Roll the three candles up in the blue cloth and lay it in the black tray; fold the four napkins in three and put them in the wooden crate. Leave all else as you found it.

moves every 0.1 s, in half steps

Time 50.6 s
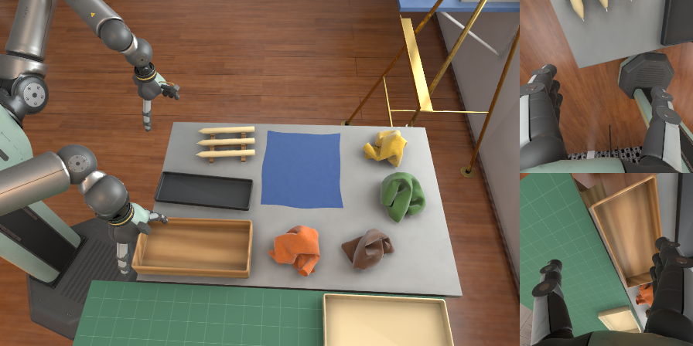C558 R419718342500600500538500593126t500425645i523574647m500574647r477574647e349635311 L409733462499600500462500408126t500576645i523426647m500426647r477426647e353635506

R496498499 L498498500
B500501499
L496498499 B498505498
B497511496
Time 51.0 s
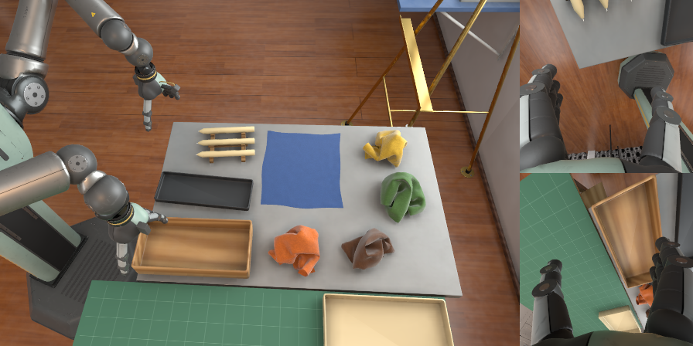C558 R419718342500600500538500592126t500425645i523574647m500574647r477574647e349635312 L410733463499600500462500408126t500576645i523426647m500426647r477426647e354635507

R498498502 B495517493
B493522491
B492526489
B491531487
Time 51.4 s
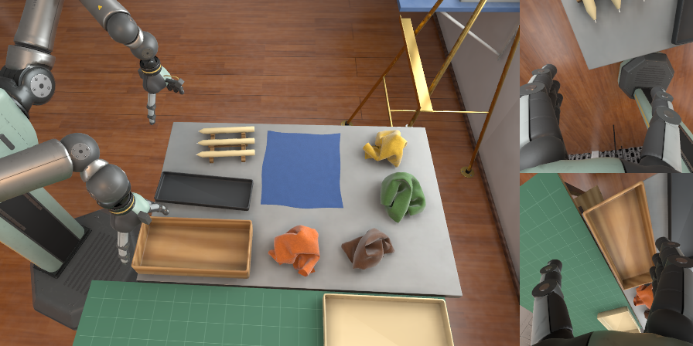C558 R419718348500600500540500592126t500425645i523574647m500574647r477574647e348635320 L412733469499600500459500409126t500576645i523426647m500426647r477426647e357635514

B489536485
B488540484
B487545482
B486549480
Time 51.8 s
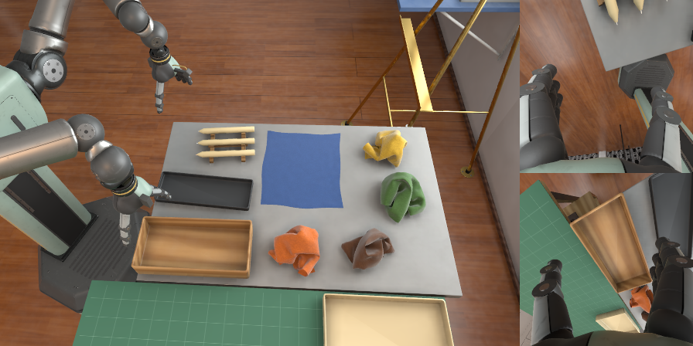C558 R418718361500600500545500589126t500425645i523574647m500574647r477574647e346635335 L418733482499600500454500411126t500576645i523426647m500426647r477426647e365635529

B484552478
B484555477
B483559476
B482562475
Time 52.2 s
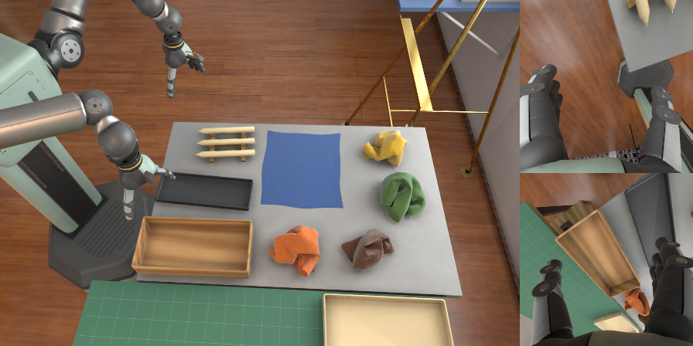C558 R419718378500600500552500586126t500425645i523574647m500574647r477574647e345635356 L427733498499600500448500415126t500576645i523426647m500426647r477426647e377635548

B482563474
B482565473
B481567472
B480569471
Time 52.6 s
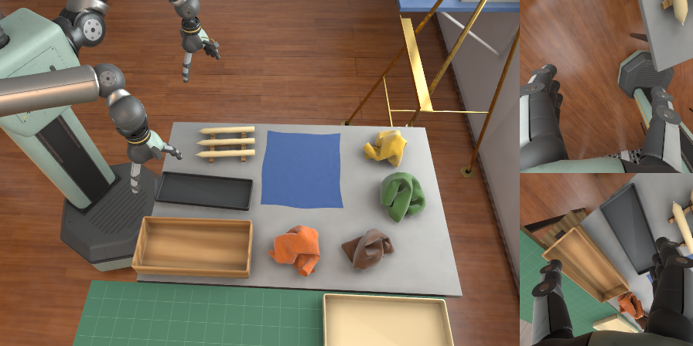C558 R421718396500600500559500581126t500425645i523574647m500574647r477574647e345635381 L440733516499600500441500419126t500576645i523426647m500426647r477426647e394635569

B480568472
B480569472
B481568472
B481568472
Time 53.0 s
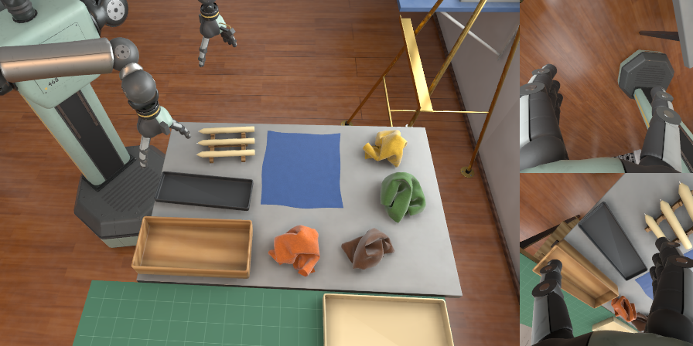C558 R424718416500600500565500576126t500425645i523574647m500574647r477574647e348635407 L453733534499600500434500425126t500576645i523426647m500426647r477426647e412635591

B481566473
B481566473
B482564473
B482561474
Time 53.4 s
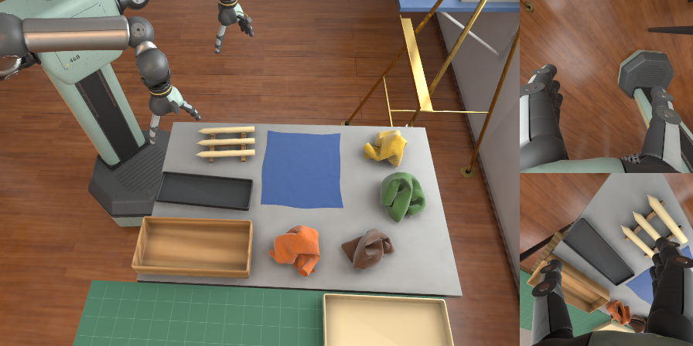C558 R429718432500600500571500571126t500425645i523574647m500574647r477574647e353635432 L466733548499600500429500430126t500576645i523426647m500426647r477426647e432635609

B483558476
B484556477
B485552479
B485549480
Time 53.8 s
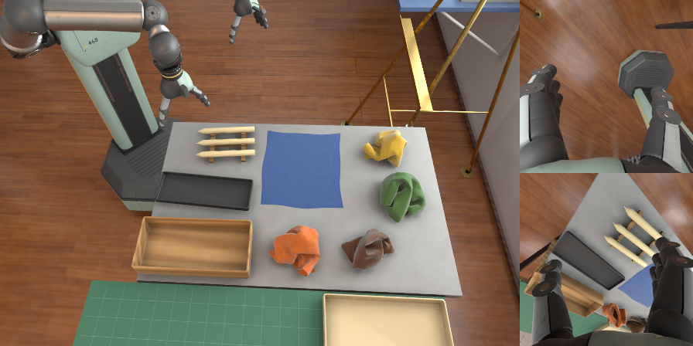C558 R434718447500600500575500566126t500425645i523574647m500574647r477574647e358635452 L480733560499600501424500435126t500576645i523426647m500426647r477426647e450635624

B486546481
B488541483
B489536485
B491531487
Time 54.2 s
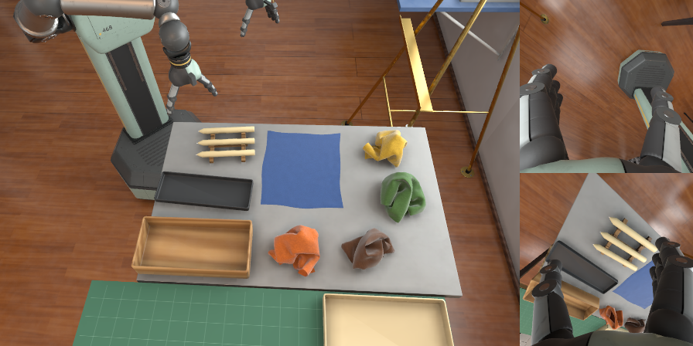C558 R440718460500600500579500561126t500425645i523574647m500574647r477574647e363635468 L491734570499600500421500439126t500576645i523426647m500426647r477426647e464635634

B492526489
B494521491
B495516493
B497511495
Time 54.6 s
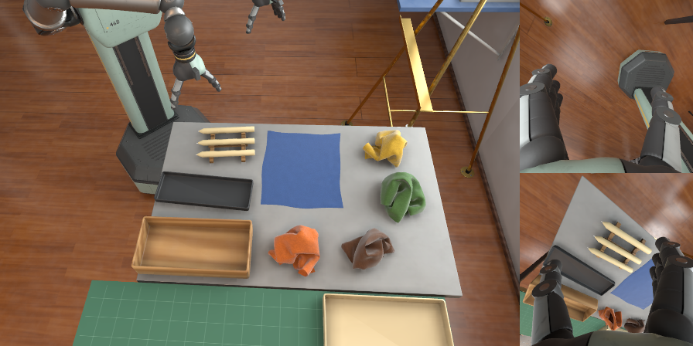C558 R442718465500600500581500559126t500425645i523574647m500574647r477574647e366635475 L496734573499600501419500441126t500576645i523426647m500426647r477426647e471635639

B498506498
hold
hold
hold
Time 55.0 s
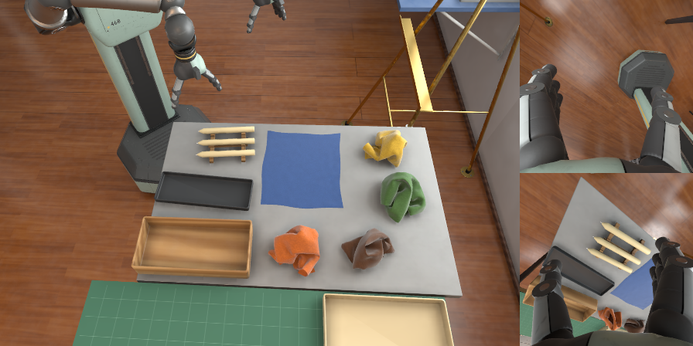C558 R442718465500600500581500559126t500425645i523574647m500574647r477574647e367635477 L497733573499600501419500441126t500576645i523426647m500426647r477426647e472635640

hold
hold
hold
hold
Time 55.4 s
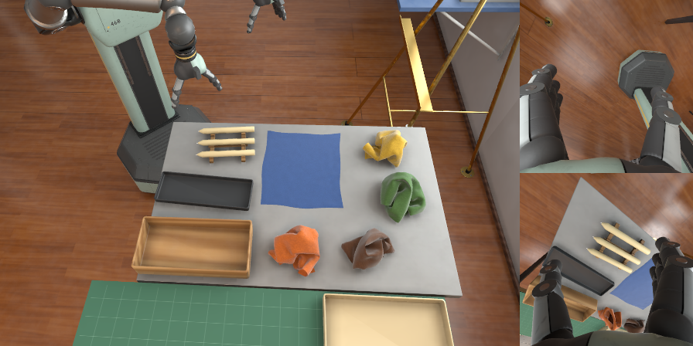C558 R442718466500600500581500559126t500425645i523574647m500574647r477574647e367635477 L497733574499600501419500441126t500576645i523426647m500426647r477426647e472635640

L498498501500498500500
L499498503498496501500
L500500504496494501500
L501500504494492500500
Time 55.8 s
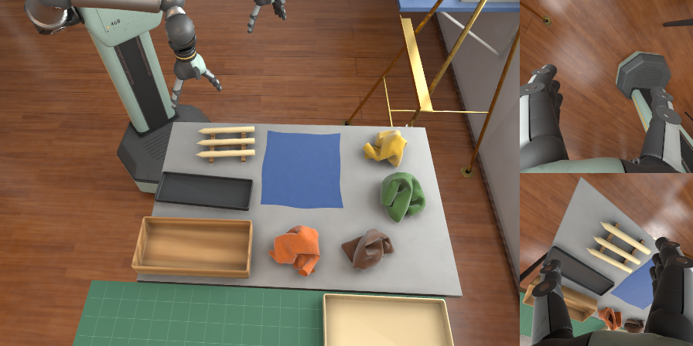C558 R442718465500600500581500559126t500425645i523574647m500574647r477574647e367635477 L497734574498600499421498439126t500576645i523426647m500426647r477426647e472636641

L501500504494490500500e503522520
L501502504493490503500
L503504503493488503500
L503504503491486504500e505530524
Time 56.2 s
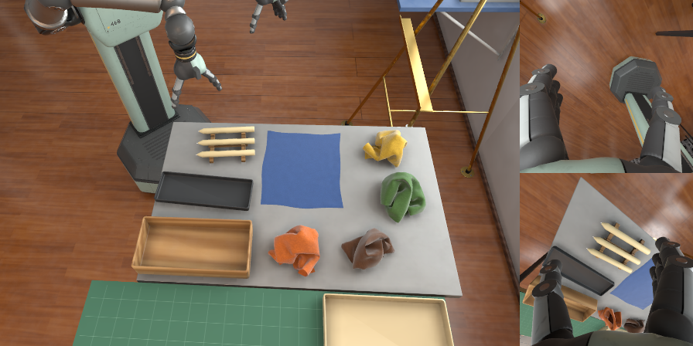C558 R442718465500600500581500559126t500425645i523574647m500574647r477574647e367635477 L499735575497600493427493432126t500576645i523426647m500426647r477426647e472641646

L503506501489484504500e508540527
L502508499489484504500e508544527
L499510498490484506500e509546524
L498512494488486507500e511548522
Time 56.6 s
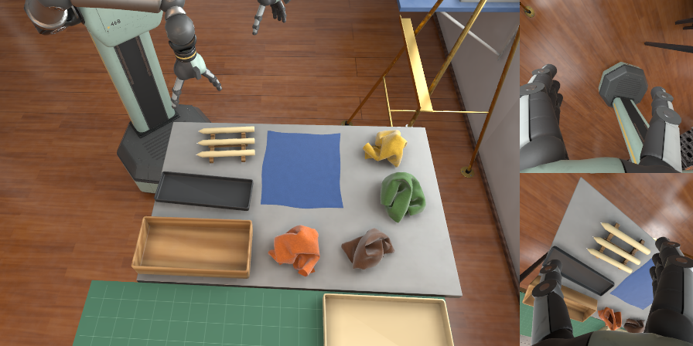C558 R442718465500600500581500559126t500425645i523574647m500574647r477574647e367635477 L499737574494598483436483425126t500576645i523426647m500426647r477426647e473650653

L498514488488486507500e514552518
L495514482488484509500e516554513
L493516477489486511500e520560512
L492516473489488511500e522562507
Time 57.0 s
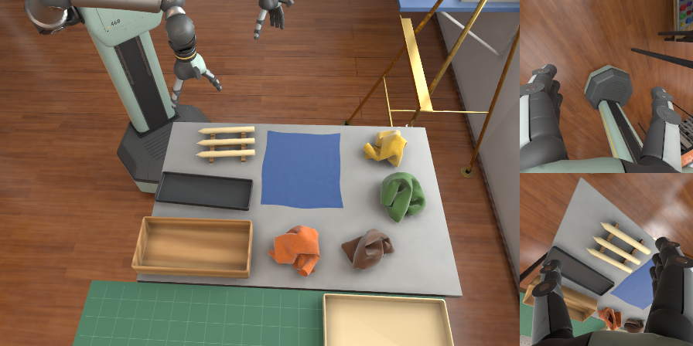C558 R442718465500600500581500559126t500425645i523574647m500574647r477574647e367635477 L499740569489596474446472421126t500576645i523426647m500426647r477426647e476661656

L490516468489488511500e523562500
L487514462489490511500e525562492
L485512456490492513500e527558487
L481510450490492513500e528556478
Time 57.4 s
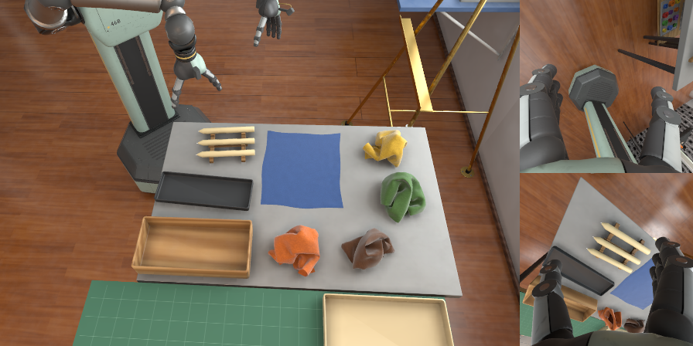C558 R442718465500600500581500559126t500425645i523574647m500574647r477574647e367635477 L496743560483592465455461419126t500576645i523426647m500426647r477426647e481674655

L478508442492492514500e533550470
L472506438495494515500e538546460
L466504434498492516500e539542451
L460500430499490520500e539536444
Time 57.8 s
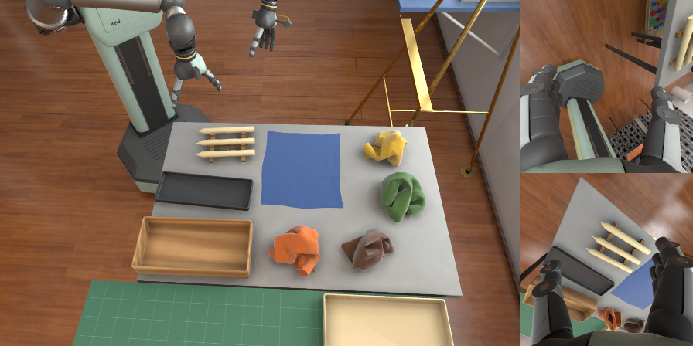C558 R442718465500600500581500559126t500425645i523574647m500574647r477574647e367635477 L490745546474588461465454418126t500576645i523426647m500426647r477426647e488684647

L453496428502490521500e536528439
Re506500498 L449494430506488521500e538514432
L446490433511488522500e535502429
Re505506502 L444486434514486520500e534490421
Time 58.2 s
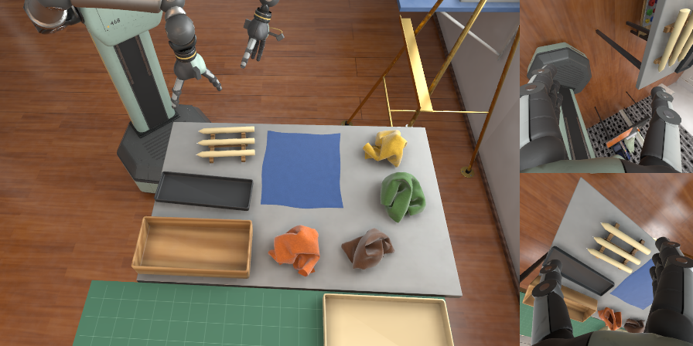C558 R442718466500600500581500559126t500425645i523574647m500574647r477574647e367635476 L479744531463585463481454413126t500576645i523426647m500426647r477426647e496688633

L446486439519486516500e530480418
L451484450520486512500e522472425
L457484456521484509500e518464429
L463484465523482504500e511454429
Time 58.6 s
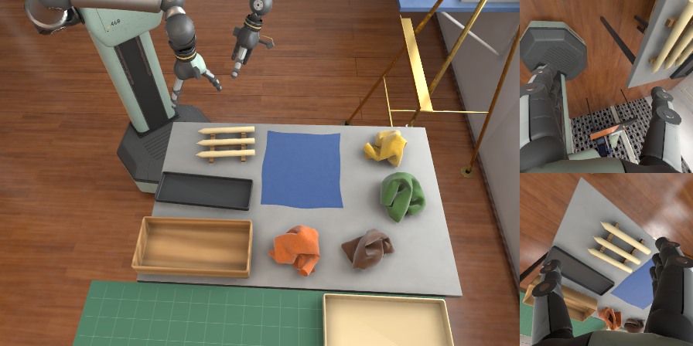C558 R442718465500600500581500559126t500425645i523574647m500574647r477574647e367635476 L470741521459587472495468406126t500576645i523426647m500426647r477426647e501682617

L471484470523482500500e506448431
L478484476525480497500e500442438
L487484484523478493500e494440445
L495482487522476491500e488434453
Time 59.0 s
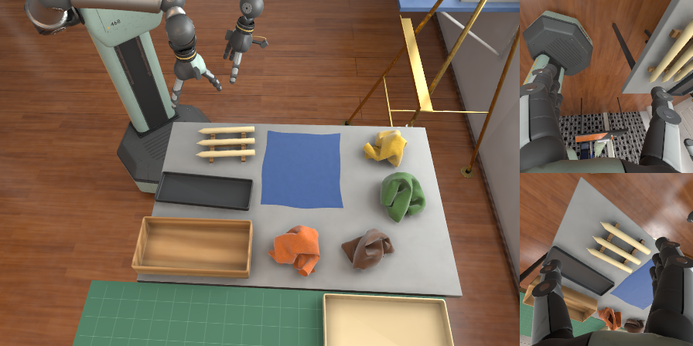C558 R442718465500600500581500559126t500425645i523574647m500574647r477574647e367635476 L466738517466592483509485402126t500576645i523426647m500426647r477426647e501669604

L501480491522476489500e485434455
L507480495518476486500e480436460
L512480498518474485500e476436466
L515480501516474485500e474440471
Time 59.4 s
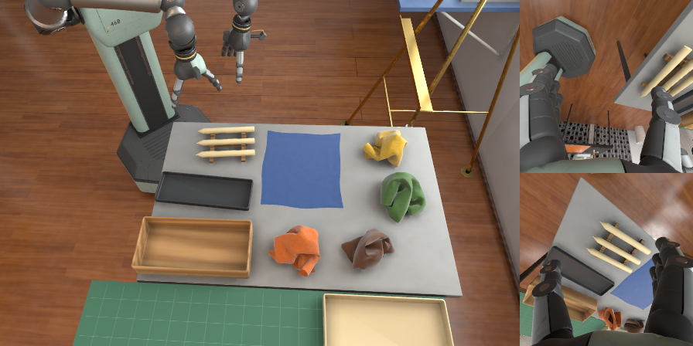C558 R442718465500600500581500559126t500425645i523574647m500574647r477574647e367635476 L469735516477597491527498404126t500576645i523426647m500426647r477426647e497655596

L519478504513474484500e474444476
L521476505511474485500e472448479
L521476505509476486500e471452481
L519478505508478486500e473458485
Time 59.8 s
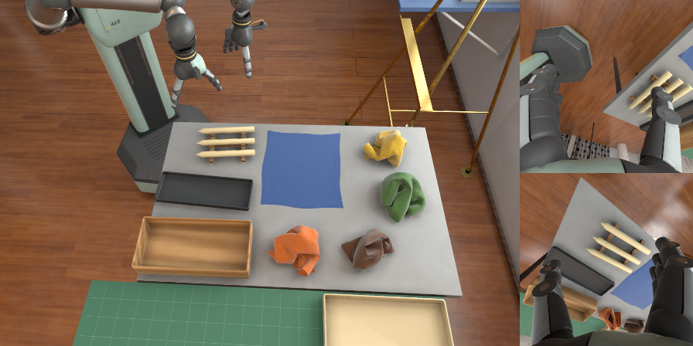C558 R442718465500600500581500559126t500425645i523574647m500574647r477574647e367635477 L474730516489599496545502410126t500576645i523426647m500426647r477426647e491644593

L519478505506480487500e475462486
L517480506506482487500e478466487
L515482505505486490500e480474488
L512486504503488492500e484480491
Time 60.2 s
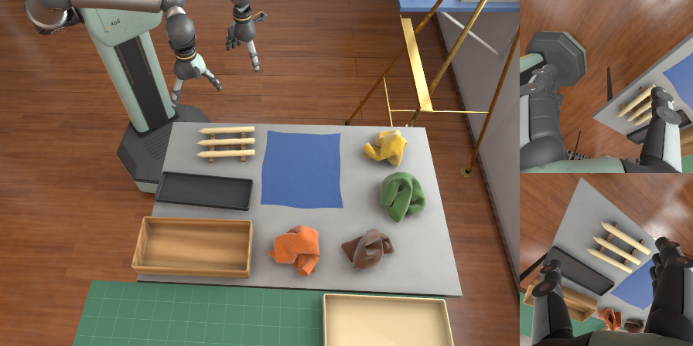C558 R442718465500600500581500559126t500425645i523574647m500574647r477574647e367635476 L478727518498600499556501417126t500576645i523426647m500426647r477426647e486636591

L508490503502490495500e487484494
L503492503500494496500
L499494503
hold
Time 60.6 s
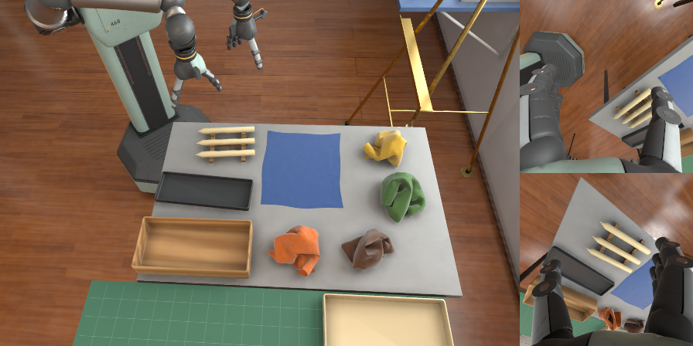C558 R442718465500600500581500559126t500425645i523574647m500574647r477574647e367635477 L479726518500600500559500419126t500576645i523426647m500426647r477426647e484634591

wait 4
L494496502
hold
hold
hold
